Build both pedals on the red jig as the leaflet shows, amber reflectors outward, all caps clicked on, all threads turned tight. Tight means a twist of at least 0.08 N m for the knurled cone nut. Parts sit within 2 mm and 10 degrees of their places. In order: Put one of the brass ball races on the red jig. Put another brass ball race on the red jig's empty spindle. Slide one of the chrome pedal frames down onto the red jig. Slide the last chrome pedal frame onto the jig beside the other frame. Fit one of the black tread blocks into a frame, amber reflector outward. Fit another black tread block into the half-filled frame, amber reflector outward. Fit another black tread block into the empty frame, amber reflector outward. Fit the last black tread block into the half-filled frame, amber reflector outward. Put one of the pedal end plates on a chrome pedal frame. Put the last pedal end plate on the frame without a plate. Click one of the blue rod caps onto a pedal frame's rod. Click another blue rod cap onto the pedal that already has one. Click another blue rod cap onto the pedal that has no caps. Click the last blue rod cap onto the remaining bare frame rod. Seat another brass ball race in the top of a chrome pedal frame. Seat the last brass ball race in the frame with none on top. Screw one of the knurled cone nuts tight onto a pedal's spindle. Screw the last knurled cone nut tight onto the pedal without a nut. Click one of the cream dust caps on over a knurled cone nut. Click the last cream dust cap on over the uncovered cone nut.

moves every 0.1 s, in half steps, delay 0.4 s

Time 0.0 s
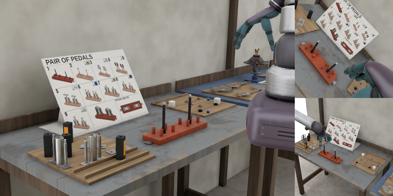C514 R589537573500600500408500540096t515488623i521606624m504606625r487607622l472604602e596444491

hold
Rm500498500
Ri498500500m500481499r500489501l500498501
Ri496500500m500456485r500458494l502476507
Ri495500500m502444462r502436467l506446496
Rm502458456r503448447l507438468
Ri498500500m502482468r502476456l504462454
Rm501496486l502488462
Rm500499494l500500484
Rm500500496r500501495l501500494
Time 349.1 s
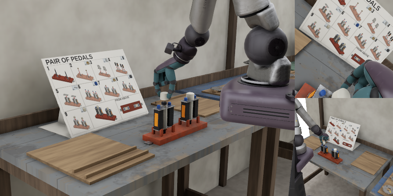C514 R514577570500600500426500567014t515527624i515567625m507545562r489542556l478542551e545451509

R502516501
R502516501
R504516501
R502514501
R502510501
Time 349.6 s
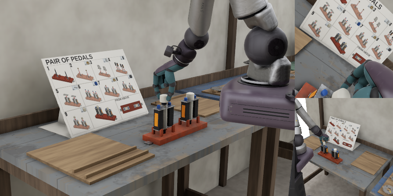C514 R514580570500600500426500567014t515527624i515567625m507545562r489542556l478542551e541453508

R502508501
hold
hold
hold
Rt500507499i501493499r500501500
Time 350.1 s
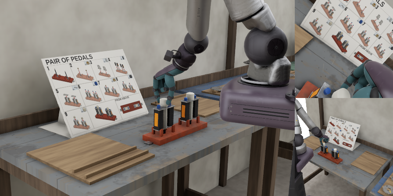C514 R514583570500600500426500567014t515527624i515567625m507545562r489542556l478542551e535457508

R502496501t500502500i500498500r500501500
R502490501t500499500i500501500r500499500
R502484501t500497500i500503500r500499500
R504480501t500496500i500504500
R504478501
R504478501m500499504r500500503l500499501
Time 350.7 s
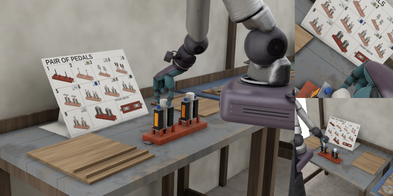C514 R514583570500600500426500567015t515526625i515567625m507545562r490543556l478542551e534457508

R502478501m500498507r500499504l501498505
Rt500499500m499499509r500499508l500499503
Rr500499506l501498505
Rm500500502l500500503
Rm500500502r500500502
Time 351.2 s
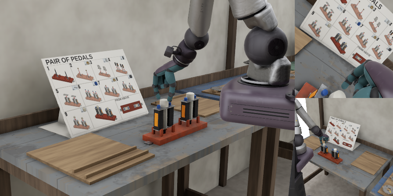C514 R514579570500600500426500567020t515522625i515572625m507544565r490542557l478542552e540453508

Rm500500502r500500502l500500502
hold
R502498501t501513500i501488500m500501502l501499502
R502496501
Rt500509500
R502500501498500499500t501515495i502485495m500500499r500500499l500500499
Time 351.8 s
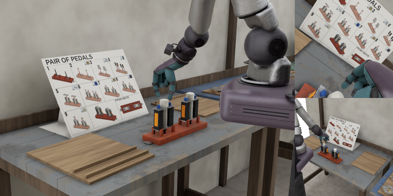C514 R514578570500600500426500567021t515522624i515572625m506543572r490540565l478540558e544452508

R504502501t500502500i500497500m500499500r500499500l500500501
Rt501515494i502485494m500500498r500500499l500500499
Rt503526487i505475486m500500497r500500497l501500497
Rt500502499i500498499m499500500r500501500l501500500
Rt500495502i500504502m500500498r500501498l500501498
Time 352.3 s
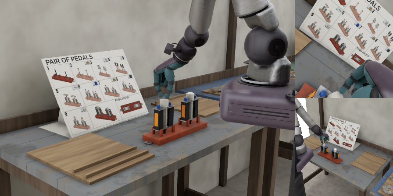C514 R514578570500600500426500567001t515535624i516558625m506544574r490540566l479539559e545451509

Rt500494502i499507502m500500502r500500502l500500502
R502502501t500494502i499506502m500500502
R502504501m500500502
R504508501m500500501
R504510501
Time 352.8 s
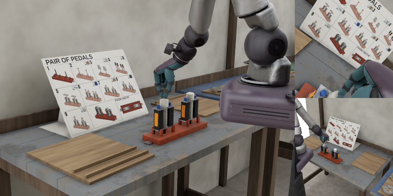C514 R514578570500600499426500567000t515540622i517553623m506544572r490541565l479539558e545451509

R504512499
R504514499
R505518497
R507522496501498498500t500501500
R507526496t500505499i500498500
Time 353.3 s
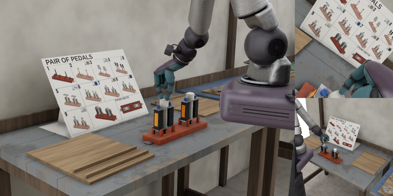C514 R514579570500600499426500567001t515535624i516559625m506544574r490540566l479539559e542452509

R510530495t501509498i501493498m500500497r500500498l500500498
Rt501510497i502491497r500500497
R509532497t501511497i502490497m500500497l501500497
Rt501512496i502489497m500500497r500500497
R510530495t501514496i502489497m500500497r500500497l501501498
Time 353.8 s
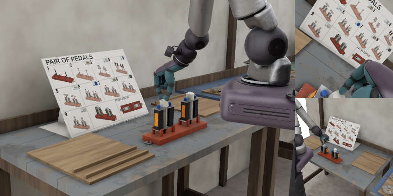C514 R514579570499600501425499567002t515534624i516559625m506544574r490540566l479539559e539454508

Rt501516495i502488496m500500497l500501498
Rt501517495i502487496m500500497r500501498
R510528495t501517494
R510522495t501507497i501497499m500499500r500500501
R510514495t500486500i499517502m500499504r500500502l500500502
